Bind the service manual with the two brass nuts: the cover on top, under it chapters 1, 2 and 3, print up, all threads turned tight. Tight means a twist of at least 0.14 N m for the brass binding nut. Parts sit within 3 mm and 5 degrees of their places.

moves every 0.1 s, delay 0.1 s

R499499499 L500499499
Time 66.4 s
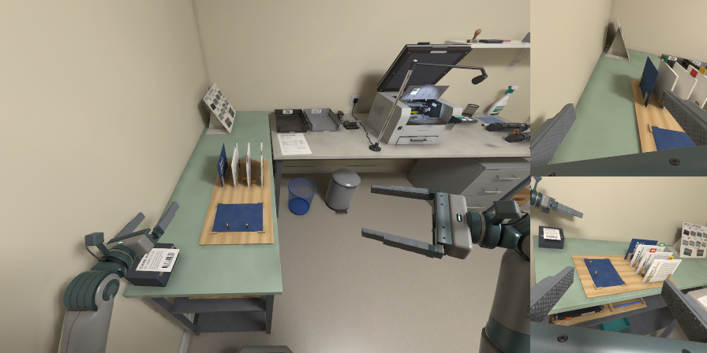C541 R564595328419530550547483587128e617644246 L407626352501522598594466506128e408656214 E499541

E495509
E484528
E473546
E472549
E480534
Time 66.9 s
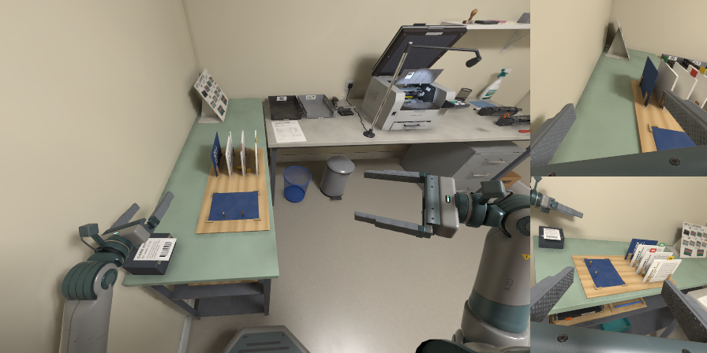C546 R558593332416530546542483589128e616642253 L402624348496522597594466511128e409655211 E496546

hold
hold
hold
hold
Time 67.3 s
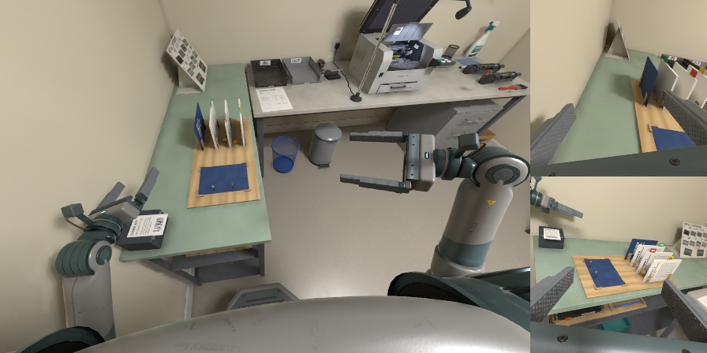C553 R551591337413530540536483592128e614640263 L394622343490522597593466517128e411653206 E492553

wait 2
R500498499 L499498499
R500493499e500494500 L499493499e500493500
R500484499e500485500 L499484499e500485500
R500475499e501476501 L500475499e499477501
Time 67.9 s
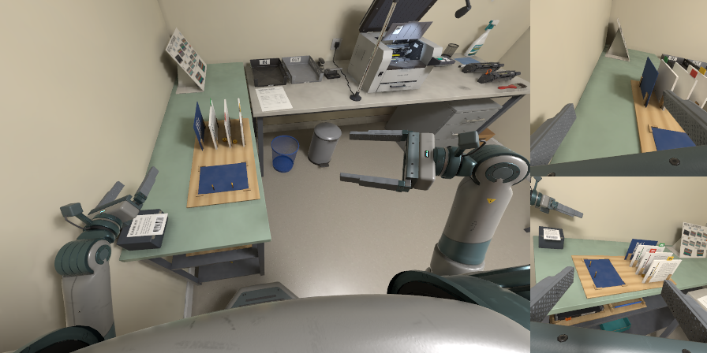C553 R551591337413530540536483592128e615641263 L393622343490522597593466518128e411653206 E492553

R500469498e502471503 L500469499e498474502
R500467498e503470504 L500468499e497473503
R499470498e501472502 L499470499e499473501
R499478499e497476496 L499478499e503473497
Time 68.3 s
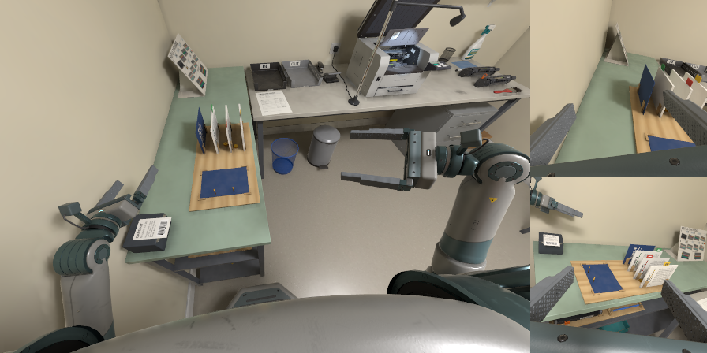C553 R552589337413530540536483592128e615639264 L394621343490522597593467518128e410653207 E492553

R499487499
hold
hold
hold
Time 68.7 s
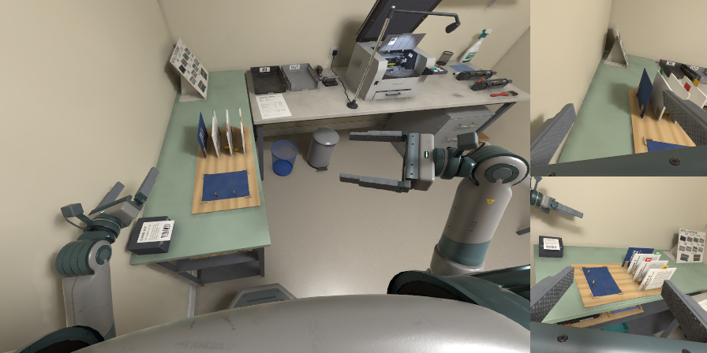C553 R551591337413530540536483592128e614640263 L393623343490522597593466518128e411653206 E492553

hold
B500495500
B500482499
B499466499
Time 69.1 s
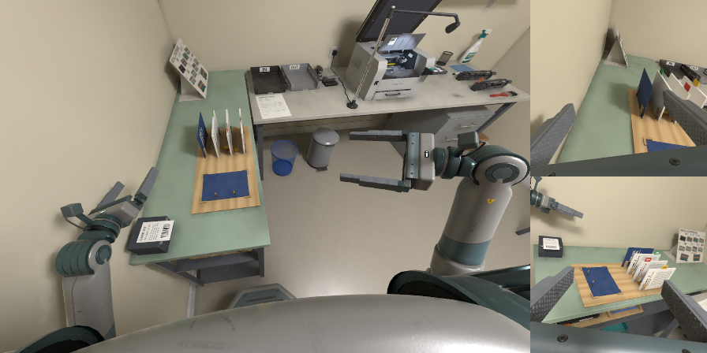C553 R552591337414531540536483592128e617640263 L394623343490522597592466517128e413653207 E492553

B498452499
B498444499
B499442498
B499445498
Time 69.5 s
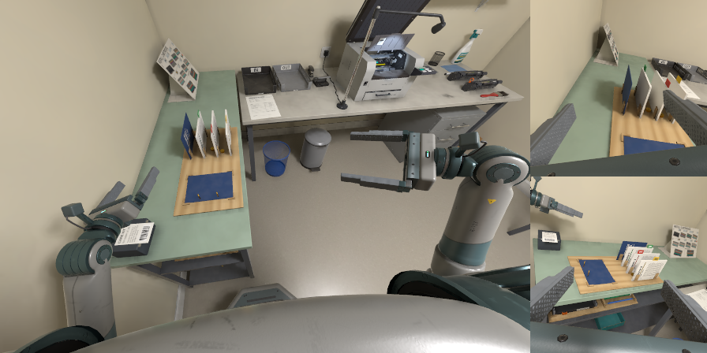C553 R551591337413530540536484592128e614640263 L393622343490522597593467517128e410653206 E492553

B499454499
B499467499
B499483499
B500494501
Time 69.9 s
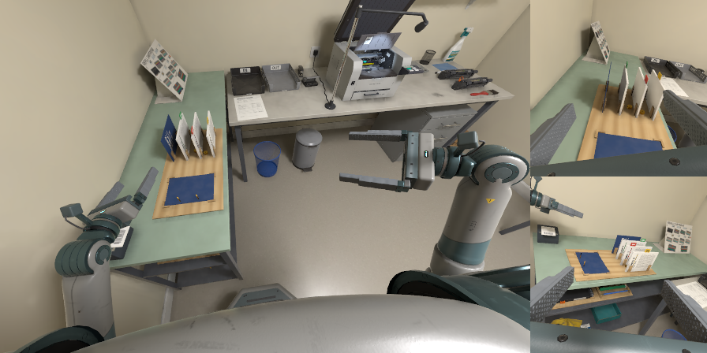C553 R550591337413530540536484592128e612640263 L392622343489522597593467518128e409653206 E492553

B502496506
B504491512
B506484517
L506497500 B508478522
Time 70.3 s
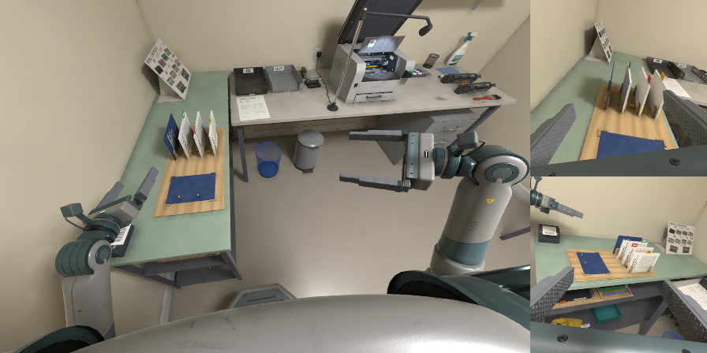C553 R552591338414531540536483592128e616640262 L394623343490522597592466518128e412653207 E492553

B511473528
R502500499 B513469534
B515466539
B516462544
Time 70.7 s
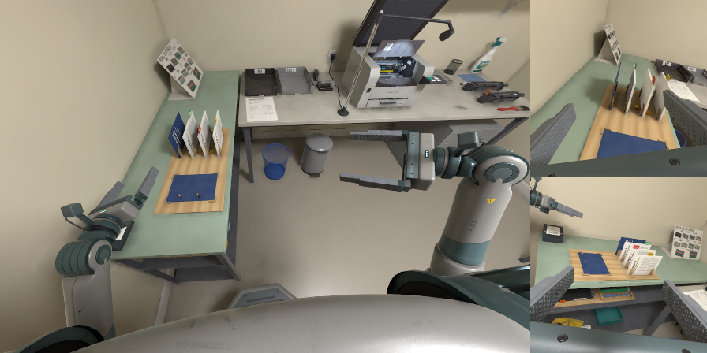C553 R551591338413530540536483592128e613640261 L394622343490522597593466518128e409653207 E492553

B518457549
B520453554
B522449558
B524446561
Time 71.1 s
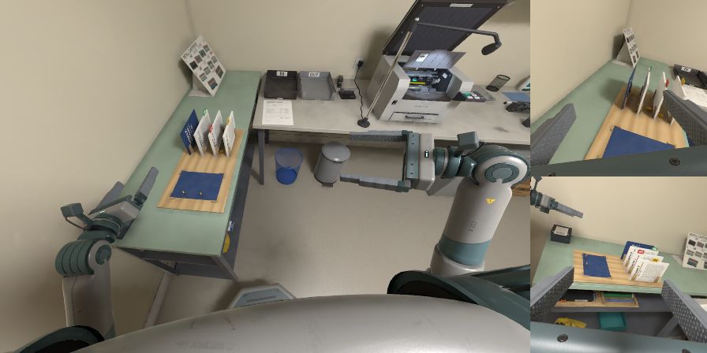C553 R551591338413530540536483592128e613640260 L394622343490522597593466517128e408653207 E492553

B526443564
B527441568
B528438571
B529436574
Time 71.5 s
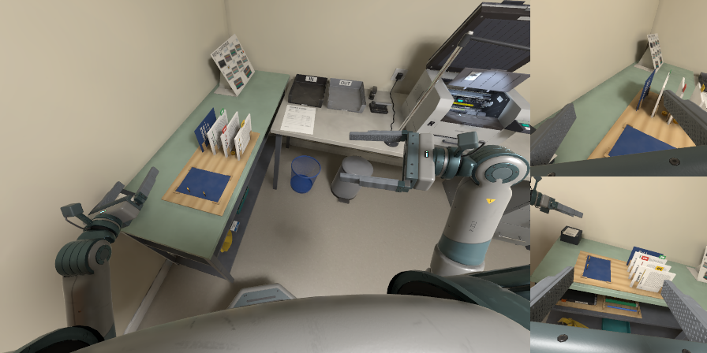C553 R551591337413530540536483592128e615640263 L394622343490522597593466517128e411653207 E492553

B530434576
B531432577
B532431578
B532431579
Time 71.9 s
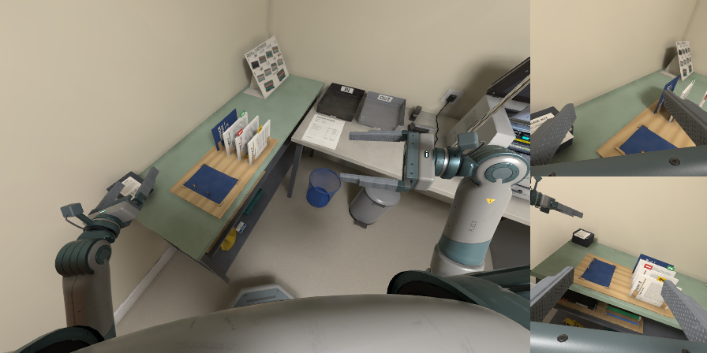C553 R551591338413530540536483592128e614640263 L393622343490522597593466517128e411653207 E492553

B532431580
B532431580
B532431579
B531432578
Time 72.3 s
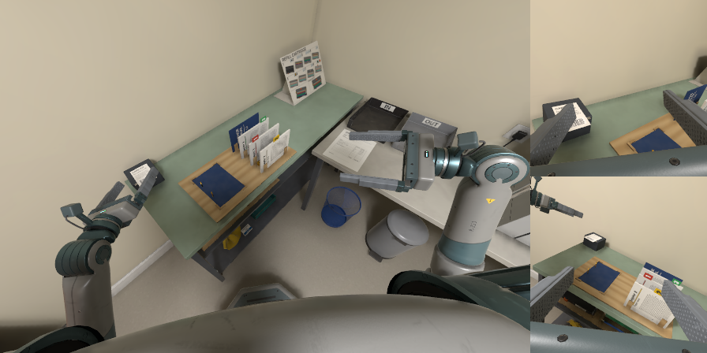C553 R551591338413530540536483592128e614640263 L393622343490522597593467517128e411653207 E492553

B531433577
B530434576
B529436573
B528438571
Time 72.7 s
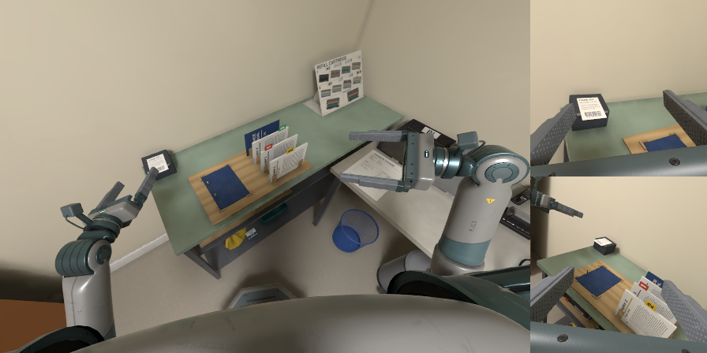C553 R551591337413530540536483592128e614640263 L393622343490522597593467518128e410653206 E492553

B527441568
B525443565
B523447561
B522450557
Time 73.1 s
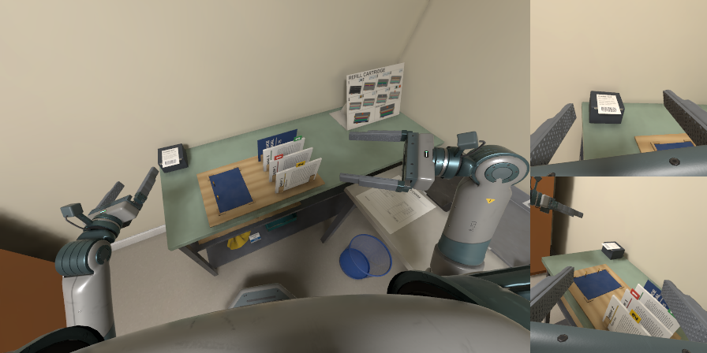C553 R551591337413530540536483592128e612640259 L393622343490522597593467518128e407653207 E492553

B520454552
B518457548
B516461543
B514466538
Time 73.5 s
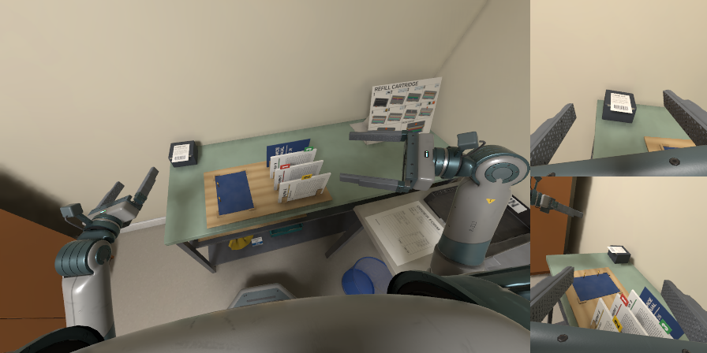C553 R551591337413530540536483592128e613640260 L393622343490522597593467518128e408653206 E492553

B512471533
B510476528
B508480523
B506485517
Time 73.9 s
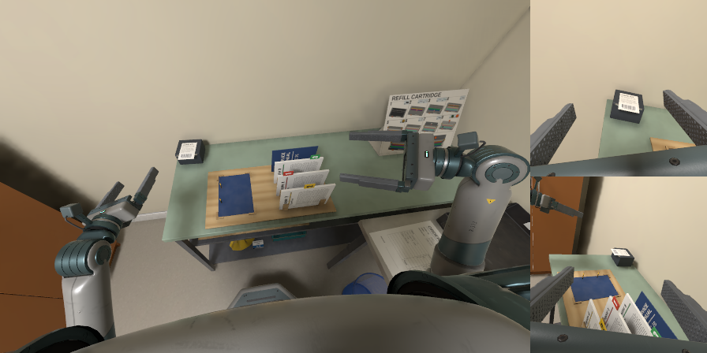C553 R551591337413530540536483592128e614640262 L393622342490522597593467518128e411653206 E492553

B504490511
hold
hold
hold
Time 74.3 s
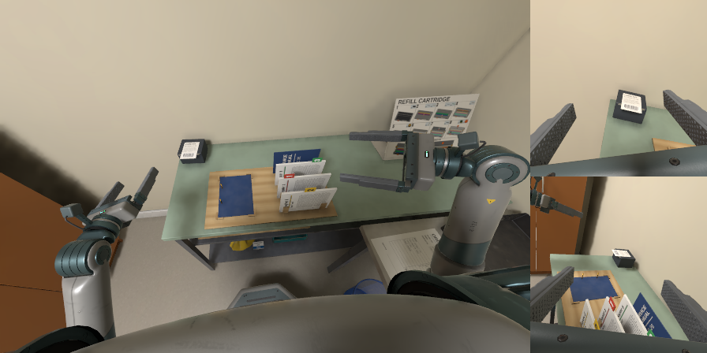C553 R551591337413530540536483592128e614640262 L393622342490522597593467518128e411653206 E492553

hold
hold
hold
R503505505499498499460 L502502499499504502500e477491491
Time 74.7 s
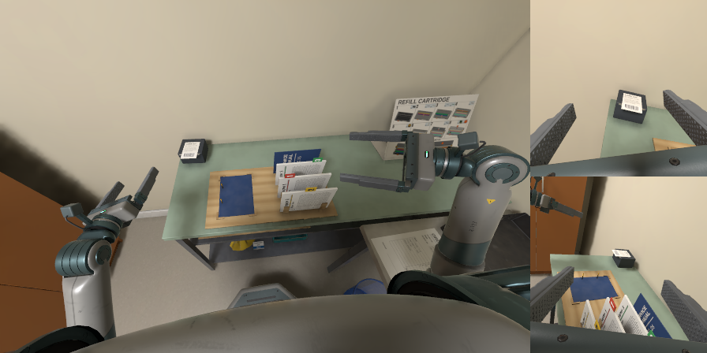C553 R551591337413530540536483592128e615640263 L394622343490522597593466518128e411653206 E492553

R506511512499496498460 L504505499499509504500e452479483
R509519521498494497460 L506509498498515506500e424464476
R511524527497492497460 L507512498497519507500e410450476
R513527530496491496460 L509513498497521508500e403438482
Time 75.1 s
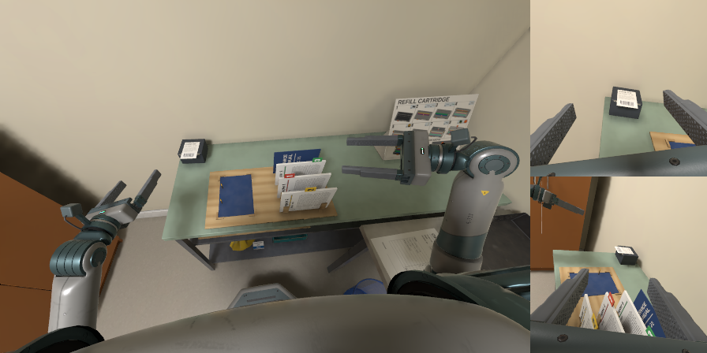C553 R554596343412533534530485594056e616639266 L395625343501524597596472505128e391644200 E492553

R515528531496491496470 L510514498496522508500e403427490
R515530531496492496500 L511515497496523508500e406419501
R514531531496492496500 L511514497496523508500e411412512
R513532531496492496500 L510515496497523509500e418407524
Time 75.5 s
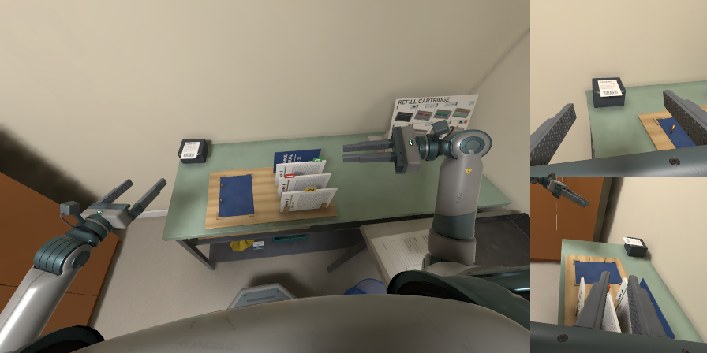C553 R559606354410538522519488597026e618635274 L399630342523529593596481482128e361619198 E492553

R512531530496492495500 L510514496497522509500e428405535
R510531528497492496500e511482523 L509514496497521508500e441409542
R509529525497493496500e514479520 L509512496497520508500e454416547
R508525520498494497500 L506510496497516507500e467431543
